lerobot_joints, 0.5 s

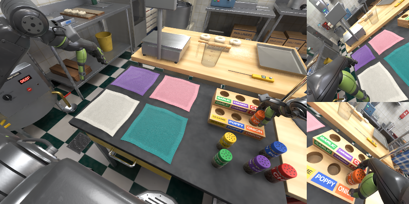R joints 73 48 -79 88 -127 60 -133, 600 -259 931, 0 0 -100, 100 -1 0, 59, tips 15 8 125, 23 82 125, 6 83 124, -10 41 63, -22 40 56. L joints -1 80 35 121 81 -91 25, 377 416 1129, 0 0 -100, -100 0 0, 96, tips 15 12 123, 21 -106 124, 4 -106 125, -13 -107 122, -28 -104 102. Torso joints 444. Base. Head 25 48. Camera 89 35 1411, 61 28 -74, 42 -91 0
{"right_j1.pos": 73.4, "right_j2.pos": 48.2, "right_j3.pos": -79.5, "right_j4.pos": 88.0, "right_j5.pos": -127.1, "right_j6.pos": 60.4, "right_j7.pos": -132.7, "right_grip.pos": 62, "right_thumb_x.pos": 15.2, "right_thumb_y.pos": 8.0, "right_thumb_z.pos": 124.6, "right_index_x.pos": 23.0, "right_index_y.pos": 82.1, "right_index_z.pos": 124.9, "right_middle_x.pos": 5.8, "right_middle_y.pos": 82.6, "right_middle_z.pos": 123.7, "right_ring_x.pos": -9.9, "right_ring_y.pos": 40.5, "right_ring_z.pos": 63.5, "right_little_x.pos": -21.7, "right_little_y.pos": 39.6, "right_little_z.pos": 56.0, "left_j1.pos": -1.4, "left_j2.pos": 80.1, "left_j3.pos": 34.9, "left_j4.pos": 120.5, "left_j5.pos": 81.4, "left_j6.pos": -90.7, "left_j7.pos": 24.6, "left_grip.pos": 100, "left_thumb_x.pos": 15.0, "left_thumb_y.pos": 12.0, "left_thumb_z.pos": 123.1, "left_index_x.pos": 21.1, "left_index_y.pos": -105.6, "left_index_z.pos": 124.2, "left_middle_x.pos": 4.0, "left_middle_y.pos": -106.2, "left_middle_z.pos": 125.3, "left_ring_x.pos": -12.6, "left_ring_y.pos": -106.9, "left_ring_z.pos": 121.5, "left_little_x.pos": -28.2, "left_little_y.pos": -104.4, "left_little_z.pos": 102.2, "t1.pos": 443.7, "forward.pos": 0.0, "left.pos": 0.0, "turn_left.pos": 0.0, "pan.pos": 25.0, "tilt.pos": 48.0}

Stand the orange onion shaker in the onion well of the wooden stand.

{"right_j1.pos": 75.5, "right_j2.pos": 48.2, "right_j3.pos": -78.7, "right_j4.pos": 88.0, "right_j5.pos": -125.4, "right_j6.pos": 62.4, "right_j7.pos": -133.9, "right_grip.pos": 80, "right_thumb_x.pos": 15.3, "right_thumb_y.pos": 7.3, "right_thumb_z.pos": 124.5, "right_index_x.pos": 23.8, "right_index_y.pos": 98.9, "right_index_z.pos": 124.2, "right_middle_x.pos": 6.8, "right_middle_y.pos": 98.6, "right_middle_z.pos": 124.8, "right_ring_x.pos": -9.9, "right_ring_y.pos": 40.5, "right_ring_z.pos": 65.8, "right_little_x.pos": -21.0, "right_little_y.pos": 38.6, "right_little_z.pos": 59.6, "left_j1.pos": -1.4, "left_j2.pos": 80.1, "left_j3.pos": 34.9, "left_j4.pos": 120.5, "left_j5.pos": 81.4, "left_j6.pos": -90.7, "left_j7.pos": 24.6, "left_grip.pos": 100, "left_thumb_x.pos": 15.0, "left_thumb_y.pos": 11.9, "left_thumb_z.pos": 123.1, "left_index_x.pos": 21.1, "left_index_y.pos": -105.6, "left_index_z.pos": 124.2, "left_middle_x.pos": 4.0, "left_middle_y.pos": -106.2, "left_middle_z.pos": 125.3, "left_ring_x.pos": -12.6, "left_ring_y.pos": -106.9, "left_ring_z.pos": 121.5, "left_little_x.pos": -28.2, "left_little_y.pos": -104.4, "left_little_z.pos": 102.2, "t1.pos": 443.6, "forward.pos": 0.3, "left.pos": 0.0, "turn_left.pos": 0.0, "pan.pos": 25.0, "tilt.pos": 48.0}
